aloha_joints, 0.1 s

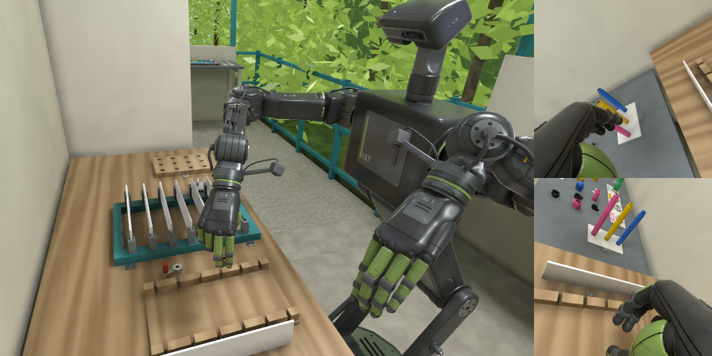R joints 91 20 -96 89 85 -47 10, 502 64 975, 0 2 -100, 47 88 2, 23, tips 15 28 124, 23 66 126, 6 66 126, -10 40 66, -21 39 60. L joints 106 89 -78 139 78 -92 61, 349 339 1106, 0 0 -100, -97 -25 0, 96, tips 15 12 123, 21 -106 124, 4 -106 125, -13 -107 122, -28 -104 102. Torso joints 435. Base. Camera 666 615 1434, -36 -83 -43, -93 37 7
[1.847, 1.555, -1.356, 2.418, 1.366, -1.600, 1.073, 1.00, 0.015, 0.012, 0.123, 0.021, -0.106, 0.124, 0.004, -0.106, 0.125, -0.013, -0.107, 0.122, -0.028, -0.104, 0.102, 1.587, 0.341, -1.675, 1.560, 1.484, -0.814, 0.180, 0.24, 0.015, 0.028, 0.124, 0.023, 0.066, 0.126, 0.006, 0.066, 0.126, -0.010, 0.040, 0.066, -0.021, 0.039, 0.060, 0.435, 0.000, 0.000, 0.000]

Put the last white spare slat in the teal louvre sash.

[1.846, 1.556, -1.357, 2.418, 1.365, -1.597, 1.073, 1.00, 0.015, 0.012, 0.123, 0.021, -0.106, 0.124, 0.004, -0.106, 0.125, -0.013, -0.107, 0.122, -0.028, -0.104, 0.102, 1.542, 0.176, -1.613, 1.336, 1.622, -0.860, -0.118, 0.24, 0.015, 0.027, 0.124, 0.023, 0.066, 0.126, 0.006, 0.066, 0.125, -0.010, 0.040, 0.066, -0.021, 0.039, 0.060, 0.435, 0.000, 0.000, 0.000]
